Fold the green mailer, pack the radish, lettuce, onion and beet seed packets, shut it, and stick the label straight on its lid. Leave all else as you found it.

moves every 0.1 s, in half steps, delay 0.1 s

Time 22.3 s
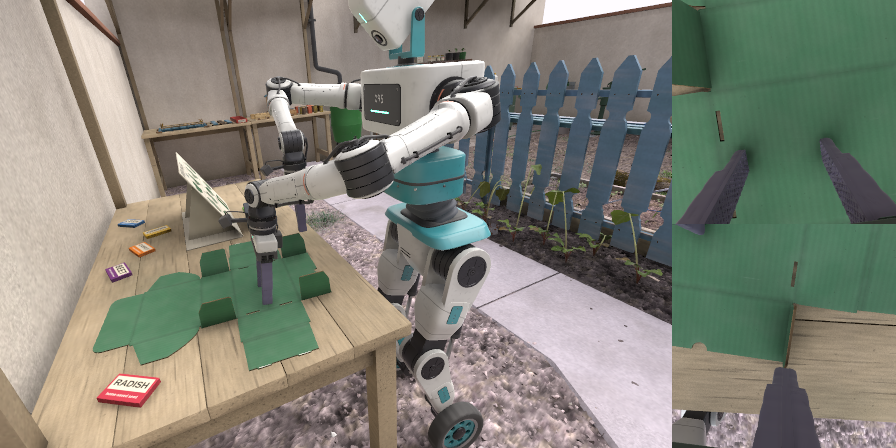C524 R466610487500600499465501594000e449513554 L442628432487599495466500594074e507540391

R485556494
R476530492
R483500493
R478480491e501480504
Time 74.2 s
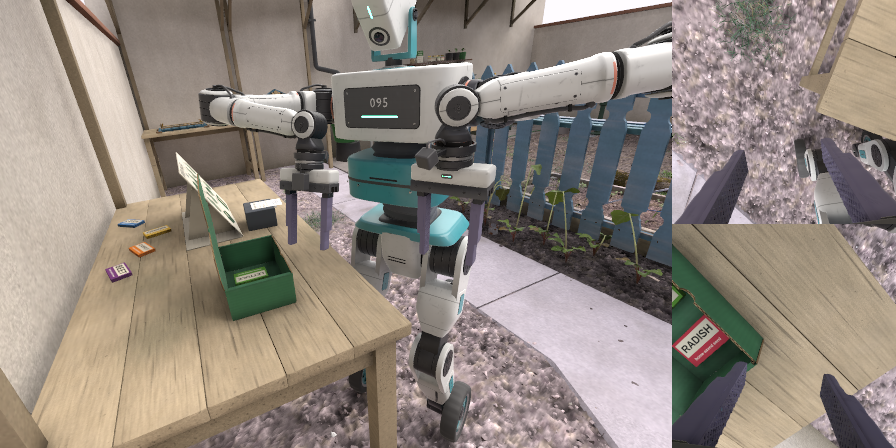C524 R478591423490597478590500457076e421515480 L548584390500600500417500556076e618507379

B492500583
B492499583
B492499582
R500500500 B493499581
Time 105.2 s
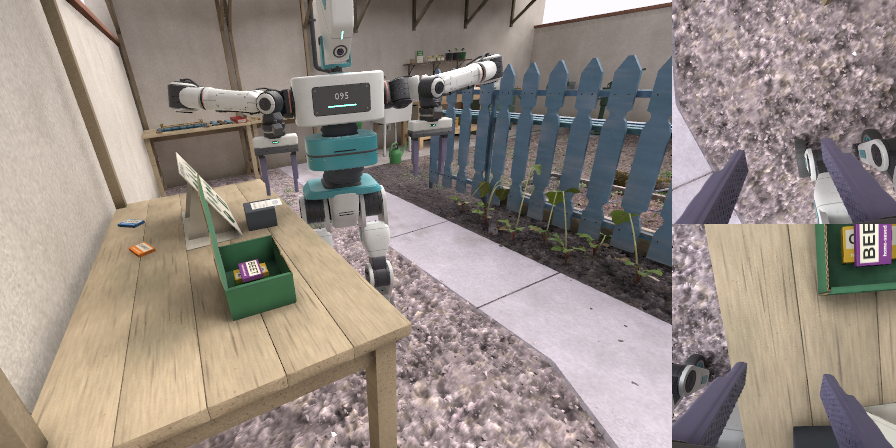C524 R452584504500600500402500482076e379509529 L571584527500600500402500482076e629508570

L500500502 B499500572
B499500570
B499500565
B499500557
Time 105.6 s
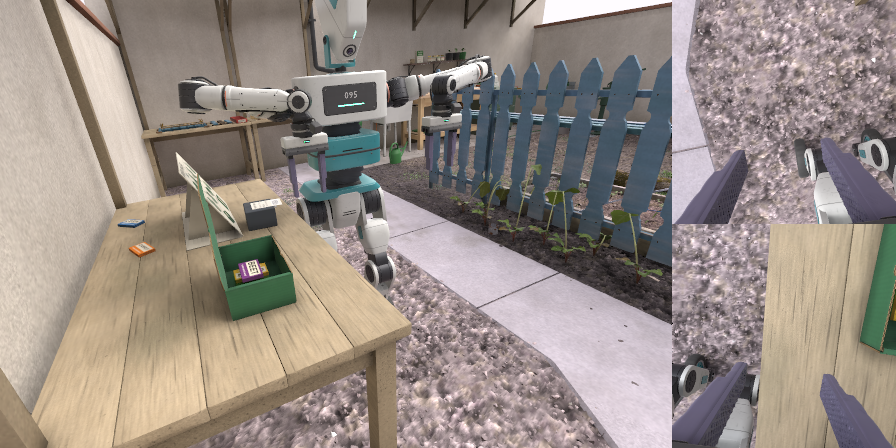C524 R475584497500600500408500461076e398508505 L585584546500600500408500461076e632508600

B499500546
R498500500 L500500498 B500500535
B500500522
R498500498 L500500498 B500500509
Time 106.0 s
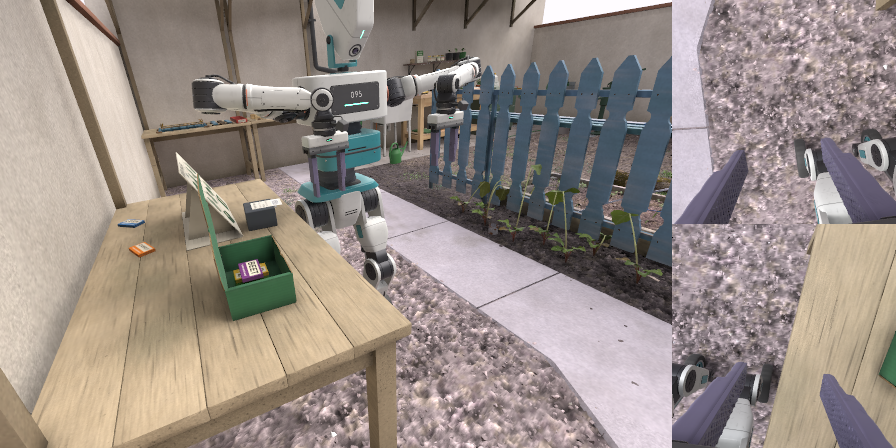C524 R488584495500600500414500449076e413508492 L591584558500600500414500449076e630508621

B504500500
B512500496
B520500495
R502502498502500500500 L501502496 B529500494
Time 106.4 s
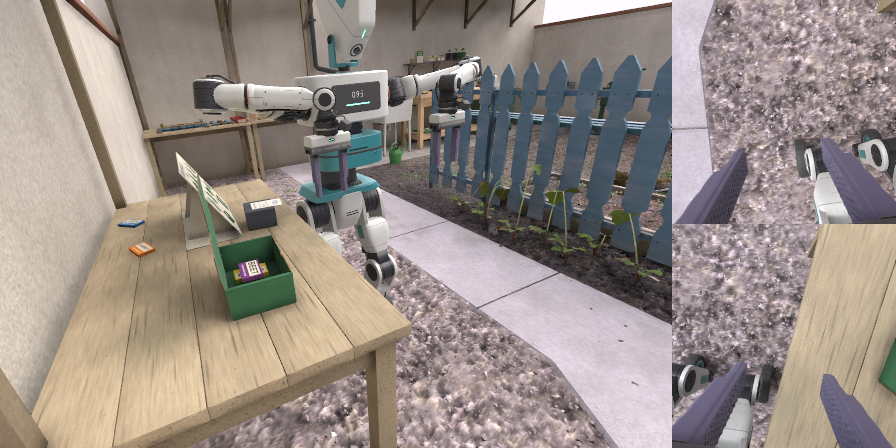C524 R490584491500600499414500449076e415509488 L593584554500600500414500449076e633508618

B536499493
B543499491
B549500490
B555500489
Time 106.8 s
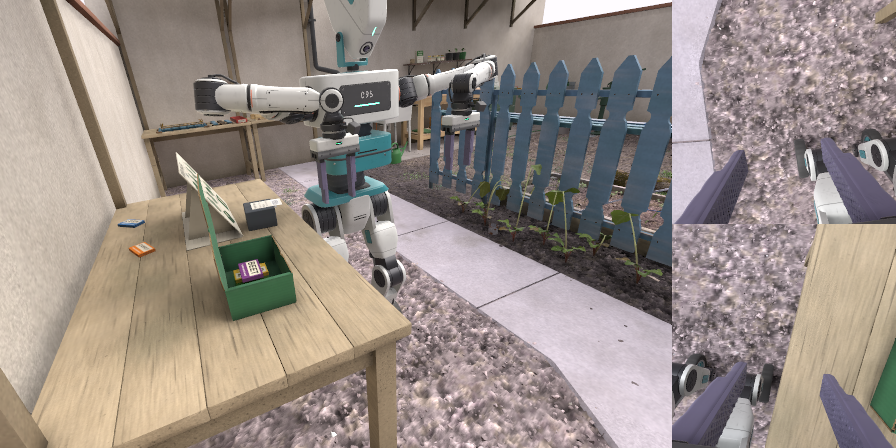C524 R495584478500600500413500451076e419509478 L600584538500600500413500451076e639508604

B560499488
R500500498 B564499486
B566499486
B568499486
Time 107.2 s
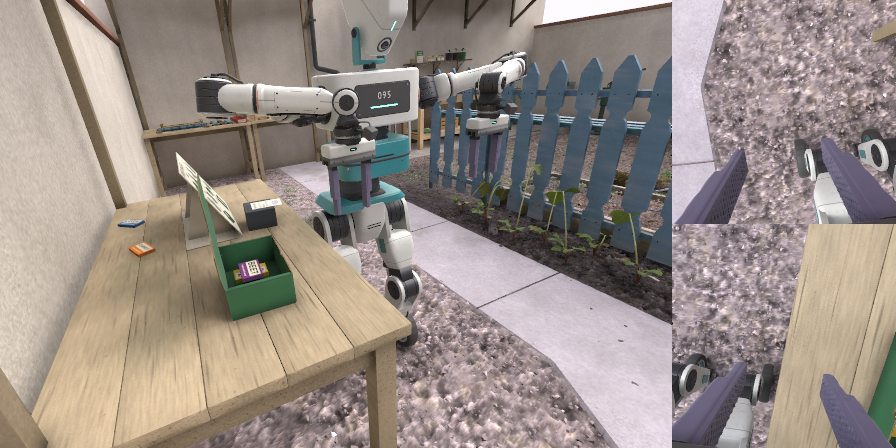C524 R504584454500600500411500454076e428509458 L611584510500600500411500455076e652508575

B569499486
B569499485
B568499485
B565499486
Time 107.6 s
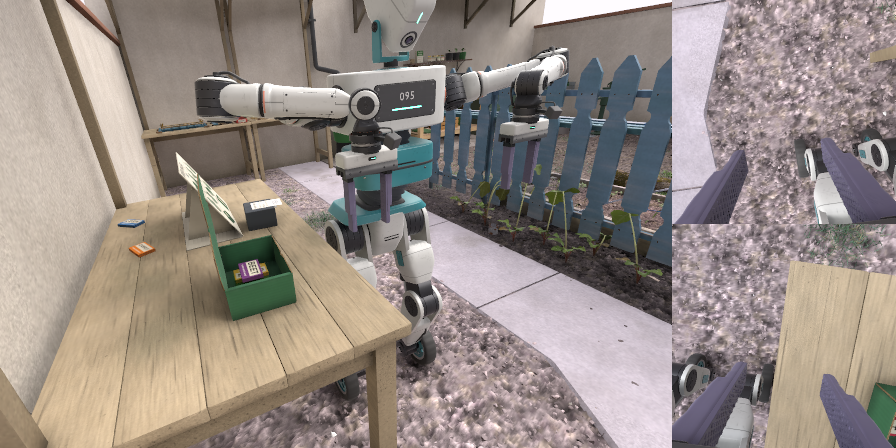C524 R513584427500600500409500458076e437509435 L622584479500600500409500459076e666508542

B562499487
B558500488
B553500489
B548499490
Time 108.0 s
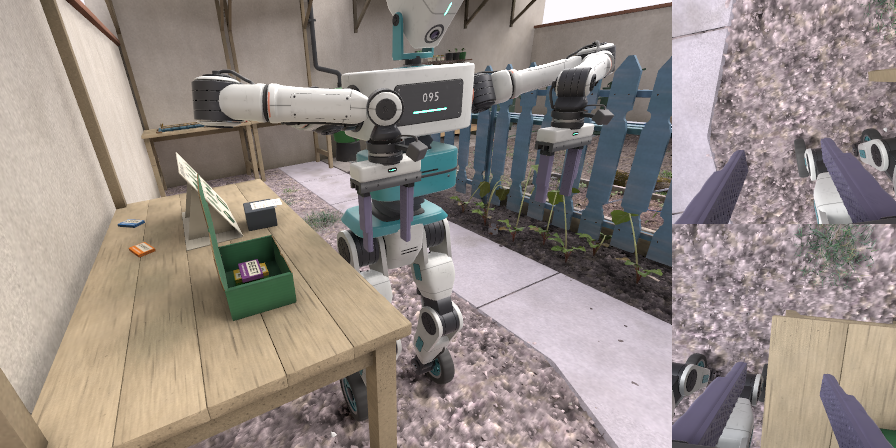C524 R520584403500600500408500462076e444509413 L631584450500600500407500462076e678508511

B541499491
B534500493
B526500495
B518500496
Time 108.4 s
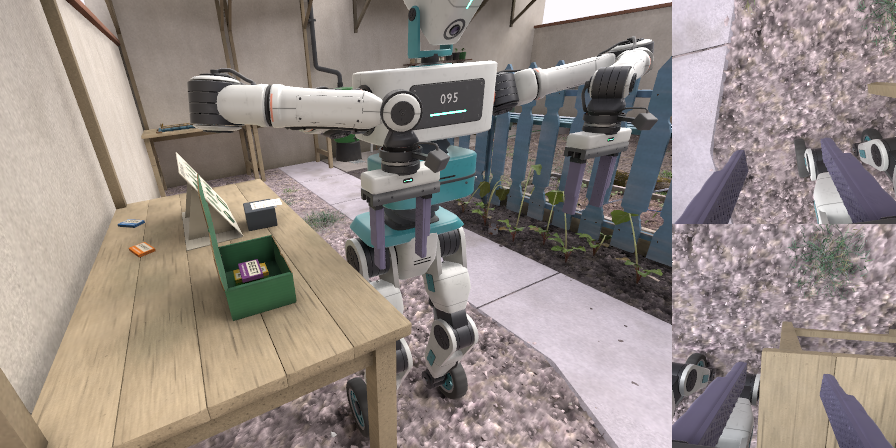C524 R523584388500600500407500464076e448509399 L635584432500600500406500465076e685508489

B509500498
hold
hold
hold
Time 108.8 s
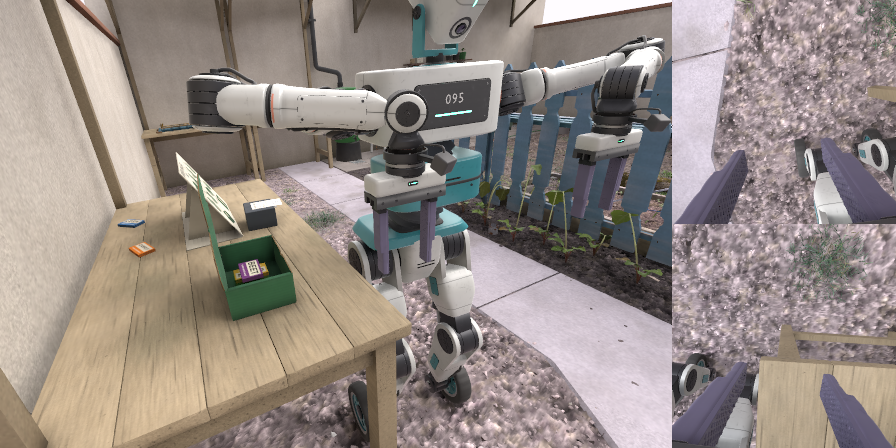C524 R524584385500600500406500465076e450509395 L636584428500600500406500465076e686508484

hold
hold
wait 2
B500500497
B499500491
